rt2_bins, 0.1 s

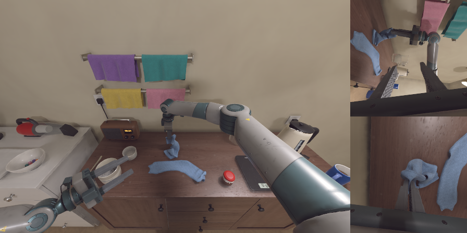R 725 41 217, 8 0 -100, -100 0 -8, 5. L 428 203 345, 66 -75 -5, 22 13 97, 64. Base. Head 0 35. Camera 143 3 801, 82 0 -58, 0 -100 0

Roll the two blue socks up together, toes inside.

0 124 130 138 125 129 128 246 128 128 128 128 128 128 127 128 128 128 128 128
